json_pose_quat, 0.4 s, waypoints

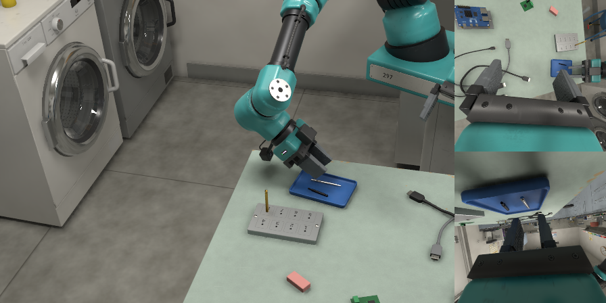R 743 -11 52, -22 73 -65, -96 -29 0, 29. L 679 238 216, 69 -9 -72, 7 -98 19, 94. Camera 1686 602 947, -58 -55 -60, -64 76 -8
{"right": {"position": [0.743, -0.011, 0.052], "rotation": [0.251, -0.727, 0.543, 0.338], "gripper": 0.029}, "left": {"position": [0.679, 0.238, 0.216], "rotation": [0.078, 0.925, 0.070, 0.365], "gripper": 0.094}}

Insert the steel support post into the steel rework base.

{"right": {"position": [0.746, -0.011, 0.026], "rotation": [0.252, -0.727, 0.543, 0.337], "gripper": 0.022}}
